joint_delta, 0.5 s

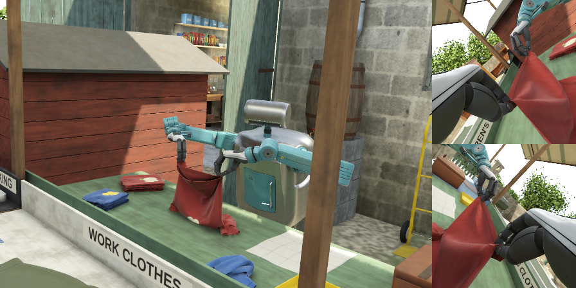R joints 114 58 -79 107 115 -42 -16, 556 -123 252, 22 41 -88, 41 78 47, 0, tips 16 44 122, 23 55 125, 4 53 124. L joints 119 59 -86 108 118 -40 -17, 556 128 251, 22 -41 -89, -42 78 -46, 0, tips 14 -42 122, 17 -55 125, 4 -53 124. Torso joints 167. Base. Camera 1740 1305 718, -68 -70 -20, -72 69 6

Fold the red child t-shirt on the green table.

R502504501507498501502500t503519491i497484492m501494497 L503503500505498500504500t504480491i503518492m501505498 B555500500
